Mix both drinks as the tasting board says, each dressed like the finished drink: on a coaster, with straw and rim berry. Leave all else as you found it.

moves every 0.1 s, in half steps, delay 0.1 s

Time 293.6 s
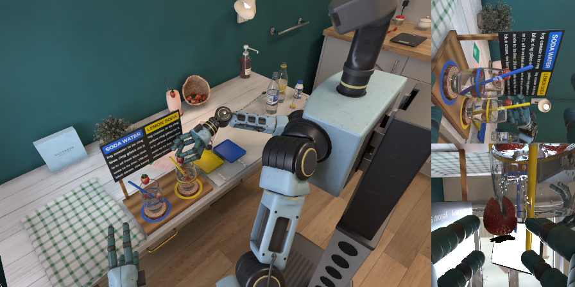C542 R464663423428527436566497425037t518473631i519527631m481525631r481475631e580656452 L433666337472507596503400508112t519566631i519434631m481434631r481566631e521653309

R561474541r500499500
R581464541
R601458538
R610454530e582532522
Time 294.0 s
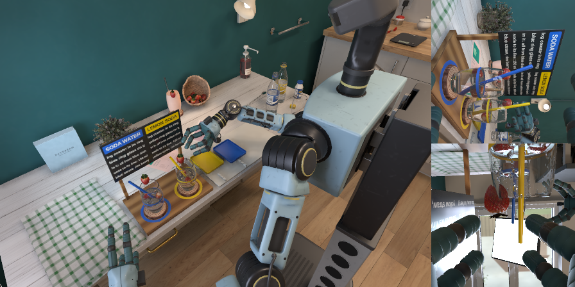C542 R475658430428527437565497424037t518473631i519527631m481526631r481474631e587660456 L433666337472507596503400508112t519566631i519434631m481434631r481566631e521653309

R611456524
R596462517
R576470512
R549480508
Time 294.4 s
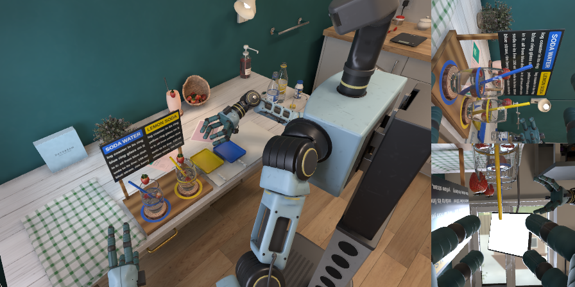C542 R492651434428527437565497424037t518473631i519527631m481526631r481474631e601665460 L433666337472507596503400508112t519566631i519434631m481434631r481566631e521653309

R527488504
hold
hold
hold
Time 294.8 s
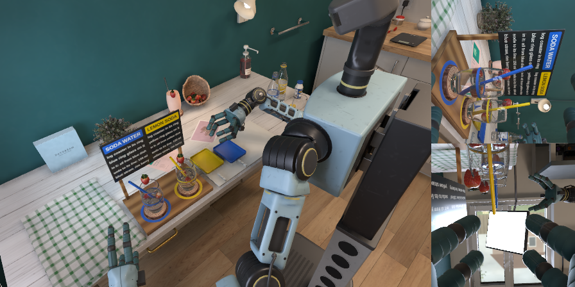C542 R497649434428527436566497425037t518473631i519527631m481526631r481474631e606666461 L433666337472507596503400508112t519566631i519434631m481434631r481566631e521653309

hold
hold
hold
hold
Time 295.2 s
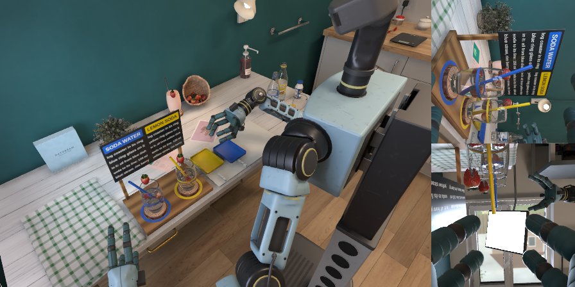C542 R497649434428527436566497425037t518473631i519527631m481526631r481474631e606666461 L433666337472507596503400508112t519566631i519434631m481434631r481566631e521653309

hold
hold
hold
hold
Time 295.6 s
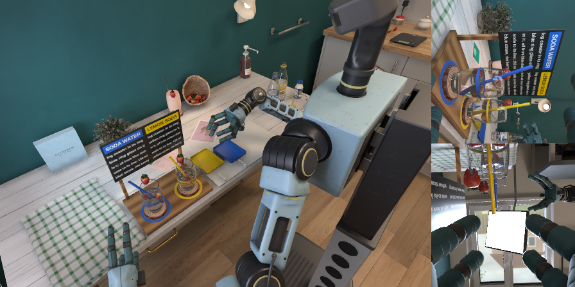C542 R497649434428527436566497425037t518473631i519527631m481526631r481474631e606666461 L433666337472507596503400508112t519566631i519434631m481434631r481566631e521653309

hold
hold
hold
hold
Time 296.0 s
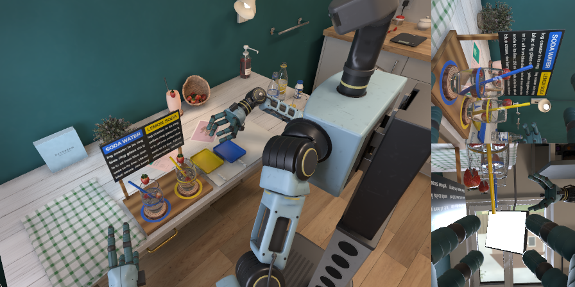C542 R497649434428527436566497425037t518473631i519527631m481526631r481474631e606666461 L433666337472507596503400508112t519566631i519434631m481434631r481566631e521653309

done
